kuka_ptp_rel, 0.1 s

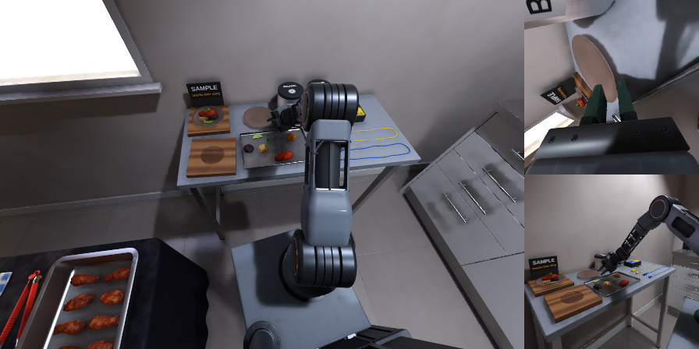R joints 19 47 90 80 33 -24, 667 -98 38, 66 35 -67, -59 -31 -74, 20. Torso joints 479. Base. Camera 8 146 645, 54 -16 -83, -28 -96 0

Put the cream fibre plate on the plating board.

PTP_REL {A1 -0.22, A2 0.75, A3 -0.72, A4 0.14, A5 -0.15, A6 0.02}
